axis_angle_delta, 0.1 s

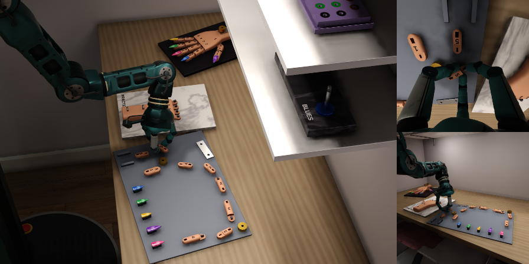R 429 23 34, -2 3 -100, 34 94 2, 16, tips 0 -17 152, 14 8 152, -14 8 152. Base. Camera 336 -1238 1389, 12 69 -72, 99 -16 0

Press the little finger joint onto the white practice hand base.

position: 0.0 -0.1 0.2; gripper: 0.2; thumb: 0.0 0.5 -0.2; index: -0.4 -0.3 -0.2; middle: 0.7 -0.4 -0.4
base: 0.0 0.0 0.0
